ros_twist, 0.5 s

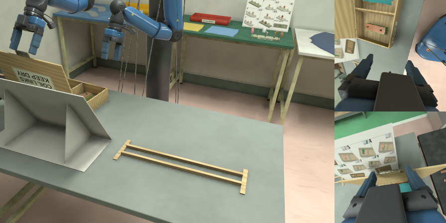R 737 92 299, 54 18 -82, 32 -95 0, 84. L 376 149 195, 35 12 -93, -88 -29 -36, 94. Base. Camera 1168 1175 672, -66 -55 -51, -66 75 5

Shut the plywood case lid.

right_twist: {linear: {x: 0.013, y: 0.004, z: -0.020}, angular: {x: 0.00, y: 0.00, z: 0.00}}
right_gripper: {position: 0.055}
left_twist: {linear: {x: 0.000, y: 0.000, z: 0.000}, angular: {x: 0.00, y: 0.00, z: 0.00}}
left_gripper: {position: 0.094}
cmd_vel: {linear: {x: 0.000, y: 0.000}, angular: {z: 0.000}}
